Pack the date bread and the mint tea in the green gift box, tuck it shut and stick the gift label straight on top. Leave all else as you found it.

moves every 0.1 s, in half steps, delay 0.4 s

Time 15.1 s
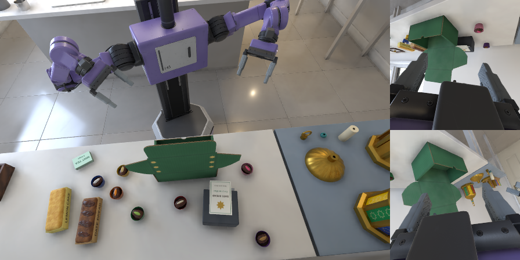C558 R429629374569566472550483585094e342652423 L548631390463565434585495447094e594620502

hold
R500496500 L500496500
R500482500e500482500 L500482500e500482500
R500464500e500464500 L500464500e500464500
R500446500e501446498 L500444500e500448500
R499436502e500438496 L499436502e498440499
R500438500e500442496 L500438500e498444499
R500446500e501448498 L500446500e500448500
R500448500e500448500 L500448500e500448500
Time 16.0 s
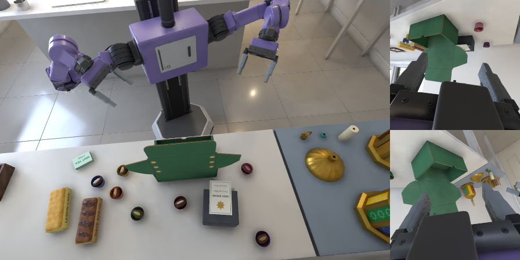C558 R429626374569566472550483585094e342647423 L548627389463565434585495447094e594616501

R500446500e500448500 L500448500e500448500
R500448500e500448500 L500448500e500448500
R500454500e501454503 L500456500e502452501
R500470500e499466506 L500470500e502462501
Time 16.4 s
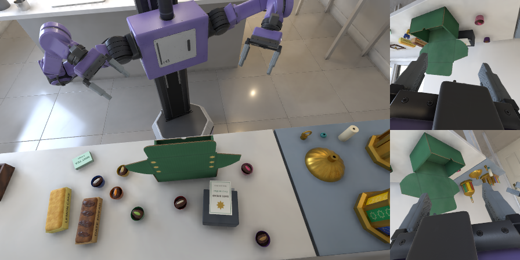C558 R429617374569566472551483585094e342640422 L547619390463566434585495447094e593609501

hold
hold
hold
hold
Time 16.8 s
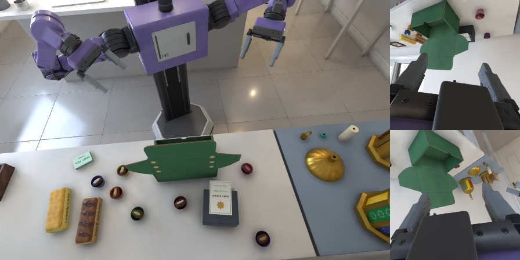C558 R429609374569566472551483585094e342632422 L547610390463565434585495447094e594601501

R478496475500508509500
R455494449501518518500
R423492417499530530500
R404492397498540539500
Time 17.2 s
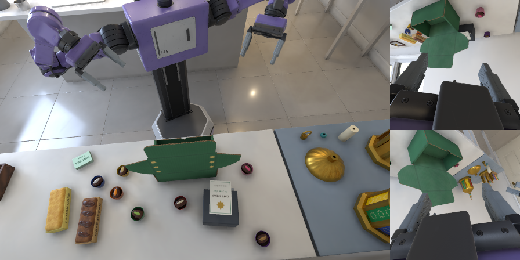C558 R429607374569566472551483585094e342630423 L547609390463566434585495447094e594598502

R391492387493546545500
R383492384489550548500
R378490386486552546500
R374488386482554545500
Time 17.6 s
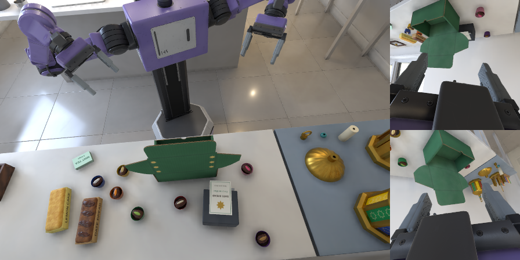C558 R419606364556575464563490577094e342625420 L547609390463565434585495447094e594598502

R373486388478556540500
R373486393475556537500
R388488408476552529500
R407490428479542521500
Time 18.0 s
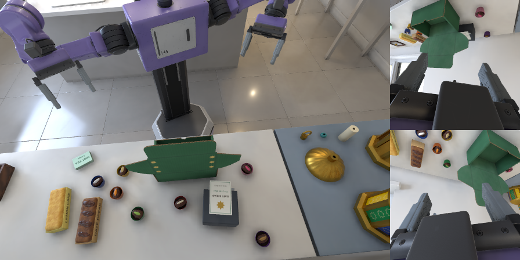C558 R401605345524582448581512557094e344618415 L548609390463565434585495447094e594598502

R440492453485528513500
hold
hold
hold
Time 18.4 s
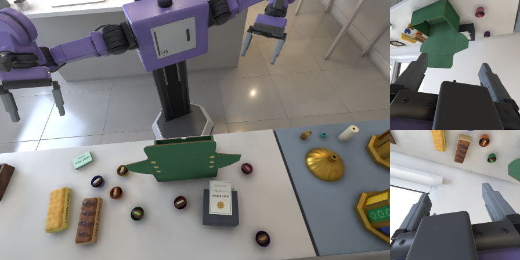C558 R382603330494577436590532530094e345616413 L547609390463565434585495447094e594598502

hold
R503524484510504502483
R508550467520510505500
R516582446530516507500
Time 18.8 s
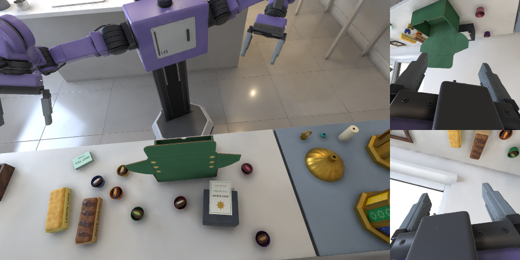C558 R378603327488574434590536523094e345616412 L547609390463565434585495447094e594598502

R521604433536520507500
R525616426535522505500
R525620426533522500500
R525622424525520494500
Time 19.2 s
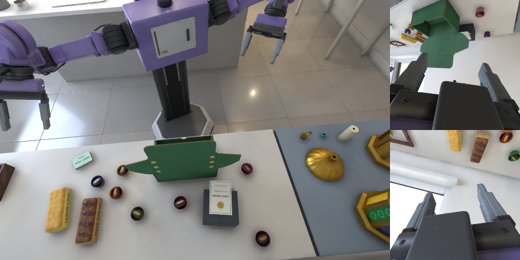C558 R379609323484579441591535523077e346613409 L547608390463565434585495447094e594598502

R526622422518518490500
R528622418509514484500
R529622416502512481500e541510453
R527622416495510476500e536520459
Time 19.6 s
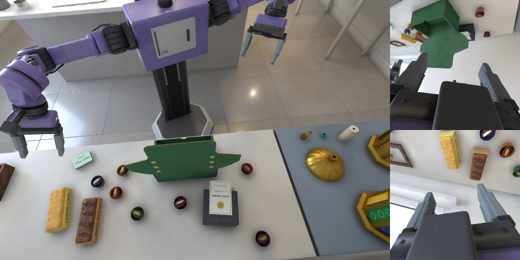C558 R383627311477589460593532518077e353607399 L548609390463565434585495448094e594598502

R527620416489508471500e532526464
R525622415484504467500e525530474
R523618418479502464500e519534478
R519604429479500469500e514538482
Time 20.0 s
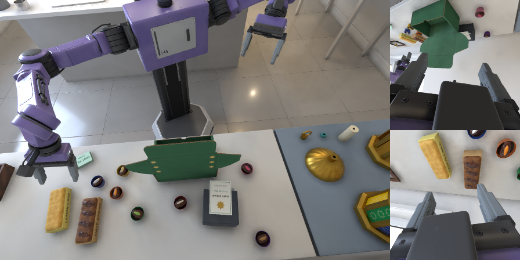C558 R388647298482592465597523512077e361607391 L548609390463565434585495448094e594598502

R515582443483500475500e515528485
R509552465488500484500e509522491
Re504510495
hold
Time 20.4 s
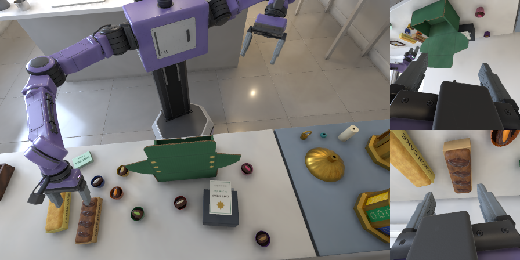C558 R392666285497591458599507508077e365612387 L547608390463565434585495447094e594598502

hold
hold
hold
R500518489
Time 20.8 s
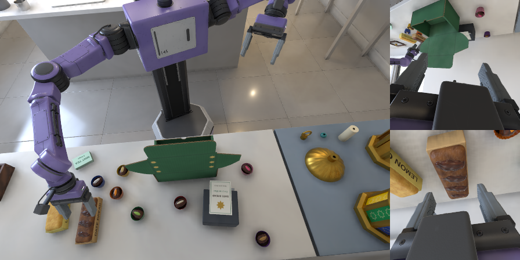C558 R393673280504589454600500508077e366615385 L547609390463566434585495447094e594598502

R503536479500498500497
R505556469
R505562465498498499497
R503556469
R503546475498500499497
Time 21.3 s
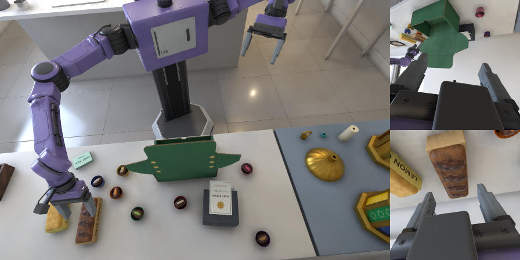C558 R393673280504588453600500508077e367615384 L547608390463565434585495447094e594598502

R502534481
R502530486
R500520489
hold
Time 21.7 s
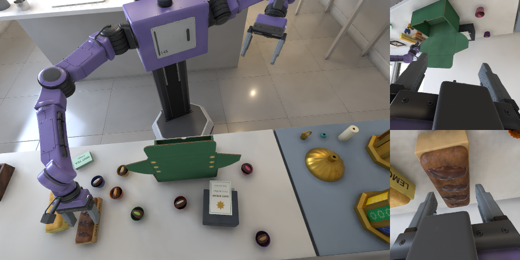C558 R393682275505588453600500509071e372618381 L548609390463566434585495448094e594598502

hold
R500500500499500502497
R499500502499500502496
R500500500500500500497
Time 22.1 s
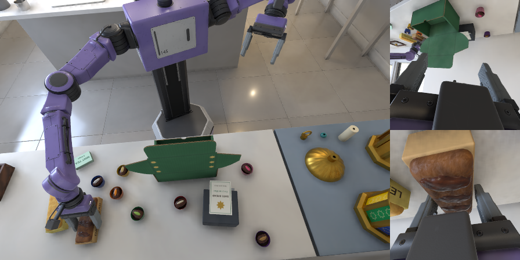C558 R394687272505588453600499509068e377621378 L547609390463566434585495447094e594598502

hold
R500500500500500500497
R500500500500500500500
hold
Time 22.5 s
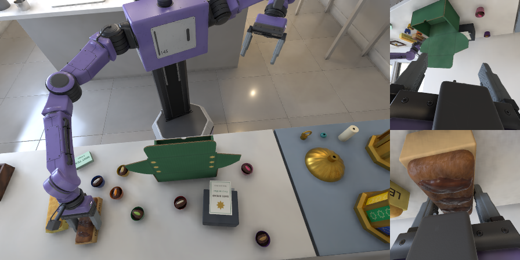C558 R394688272504588453600500509063e377621378 L547608390463565434585495447094e594598502

hold
R500480500 L515492485488496492500
R500458500 L533486471475490487500
R500434500 L550474457460484478500
R502418505 L562464451450482471500
